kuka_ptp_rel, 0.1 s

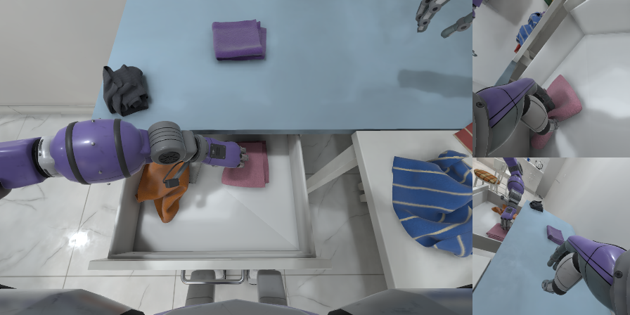R joints 96 66 -52 70 114 -87 -67, 523 -384 987, 2 6 -100, 34 94 7, 30, tips 15 24 124, 21 70 126, 4 69 125, -13 70 122. L joints 71 46 -89 113 -129 30 151, 351 18 700, 24 -11 -97, 7 99 -9, 22, tips 15 -31 124, 21 -69 125, 4 -67 125, -13 -64 122. Torso joints 398. Base. Head 0 69. Camera 153 0 1251, 36 0 -93, 0 -100 0

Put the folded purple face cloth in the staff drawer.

R: GRIP(29.7)
L: PTP_REL {A1 0.49, A2 0.25, A3 -0.40, A4 0.47, A5 -0.21, A6 0.00, A7 0.58}
L: GRIP(22.9)
